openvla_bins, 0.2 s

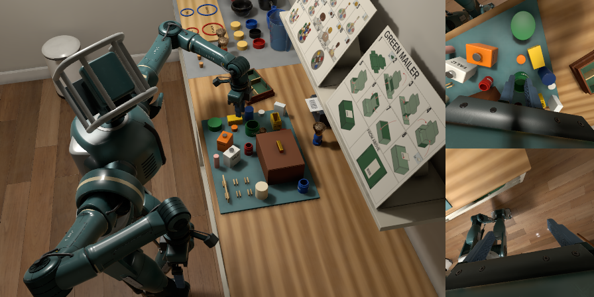R -102 291 1276, 4 69 73, -4 73 -69, 110. L 66 -139 1888, 5 69 72, 42 -67 61, 21. Base. Camera 2242, -4 -69 -73

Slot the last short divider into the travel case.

128 128 128 128 128 128 255 121 156 103 130 149 149 48 128 128 128
